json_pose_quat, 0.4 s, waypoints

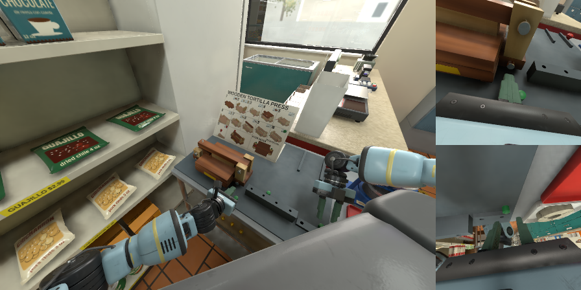R 230 -462 879, -56 43 -70, -61 -80 0, 34. L 448 -185 850, 55 -72 -42, -79 -61 0, 0. Base. Head -17 41. Camera 131 -24 1421, 72 -21 -66, -28 -96 0
{"right": {"position": [0.230, -0.462, 0.879], "rotation": [0.123, -0.875, 0.295, 0.364], "gripper": 0.034}, "left": {"position": [0.448, -0.185, 0.850], "rotation": [0.237, 0.757, -0.373, 0.482], "gripper": 0.000}, "base": [0.000, 0.000, 0.000], "head": [-0.288, 0.722]}

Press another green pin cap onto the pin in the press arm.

{"right": {"position": [0.230, -0.461, 0.876], "rotation": [0.124, -0.875, 0.294, 0.364]}}
